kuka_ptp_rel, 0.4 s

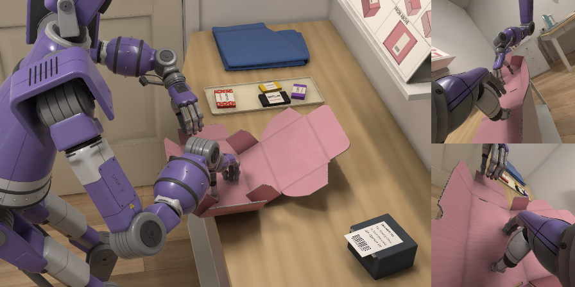R joints 48 32 -51 113 32 -62 -6, 425 -26 767, 13 -6 -99, 51 86 1, 75, tips 14 2 124, 20 93 125, 4 90 125, -13 91 122. L joints 16 50 -7 100 114 -61 -87, 371 206 794, 13 -46 -88, -23 85 -48, 37, tips 15 -21 124, 21 -72 125, 5 -73 126, -12 -73 121. Torso joints 424. Base. Camera 143 -1427 2023, 15 78 -61, 98 -18 0

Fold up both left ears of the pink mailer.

R: PTP_REL {A1 0.03, A2 -0.04, A3 -0.02, A4 -0.07, A5 0.01, A6 -0.01, A7 -0.01}
R: GRIP(58.9)
R: SET_thumb({thumb_x 1.0, thumb_y 8.7, thumb_z -0.3})
R: SET_index({index_x 0.0, index_y -5.5, index_z 0.3})
R: SET_middle({middle_x 0.0, middle_y -3.2, middle_z 0.0})
L: PTP_REL {A1 -21.38, A2 -0.78, A3 12.06, A4 5.49, A5 4.45, A6 -0.45, A7 -11.32}
